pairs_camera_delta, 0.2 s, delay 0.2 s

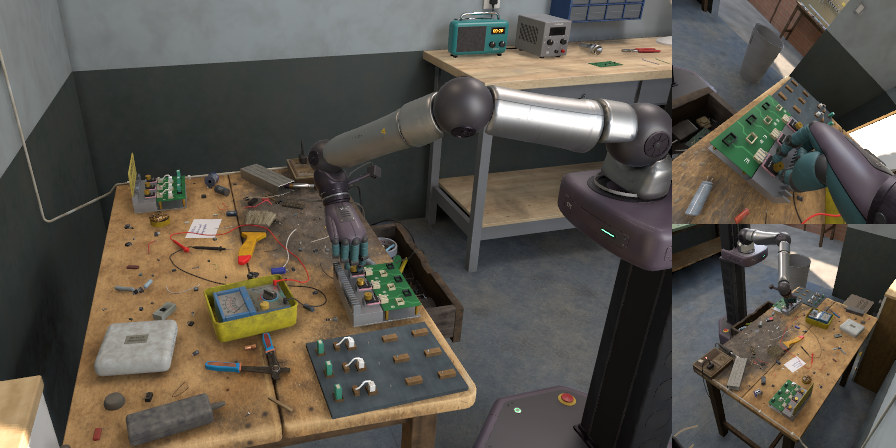R 37 88 1263, 1 89 46, 37 42 -83, 0, tips 6 38 124, 25 53 125, 7 45 68, -10 42 61, -22 41 55. Base. Camera 714, -1 -89 -46

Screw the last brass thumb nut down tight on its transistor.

position x=+0 y=+0 z=+0 grip=+1 thumb thumb_x=+12 thumb_y=+7 thumb_z=-2 index index_x=-4 index_y=-8 index_z=-3 middle middle_x=+0 middle_y=+0 middle_z=+1 ring ring_x=+0 ring_y=+0 ring_z=+1 little little_x=+1 little_y=+0 little_z=+0
